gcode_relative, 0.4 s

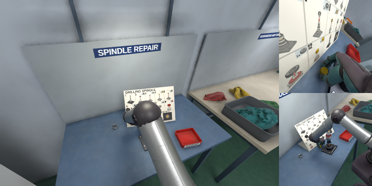R 584 180 15, 0 0 -100, 48 -88 0, 19, tips 15 27 124, 25 61 125, 6 62 125, -10 43 56, -22 42 51. Base. Camera 30 163 766, 81 7 -58, 8 -100 0

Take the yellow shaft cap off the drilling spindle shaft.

G91 G1 X-0.1 Y0.0 Z0.3 A0.0 B0.0 C-0.5 S6.9
M100 (thumb) -3.9 -27.6 9.2
M100 (index) 2.8 14.0 5.1
M100 (middle) 1.2 14.4 6.0
